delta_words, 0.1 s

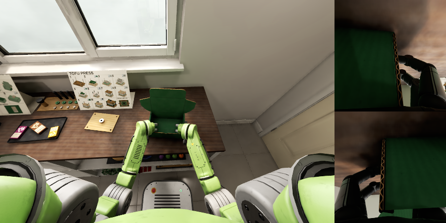R 112 745 395, 0 84 54, -100 -3 4, 5, tips 18 -14 129, 18 7 126, -18 7 127, -18 -15 129. L -128 752 406, -4 87 50, -100 -3 -2, 10, tips 19 11 127, 18 -14 127, -18 -16 128, -18 5 131. Base. Head 0 54. Camera 766, 0 81 59, 100 0 0

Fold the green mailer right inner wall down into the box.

R right 1 down 19 near 2 tipaway 0 close 5t500507497i500494499m500493497r500508496 L right 1 down 1 tipaway 0 close 3t500500500i500503500m500506498r500488492 B500500500
